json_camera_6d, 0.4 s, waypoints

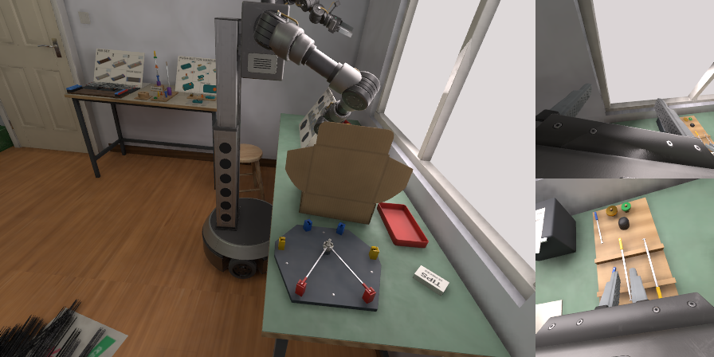R 377 -94 1304, 61 70 38, -7 52 -85, 18. L 454 -807 1488, 90 44 6, -27 65 -71, 110. Base. Camera 1395, 7 -85 -52
{"right": {"position": [0.377, -0.094, 1.304], "rotation": [0.793, -0.490, -0.362, -0.066, 0.521, -0.851], "gripper": 0.018}, "left": {"position": [0.454, -0.807, 1.488], "rotation": [0.347, -0.619, -0.705, -0.272, 0.652, -0.707], "gripper": 0.110}, "base": [0.000, 0.000, 0.000]}

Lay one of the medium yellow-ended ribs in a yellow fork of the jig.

{"right": {"position": [0.375, -0.072, 1.318], "rotation": [0.793, -0.491, -0.362, -0.066, 0.521, -0.851], "gripper": 0.018}, "left": {"position": [0.455, -0.807, 1.488], "rotation": [0.347, -0.619, -0.705, -0.272, 0.652, -0.707], "gripper": 0.110}, "base": [0.000, 0.000, 0.000]}
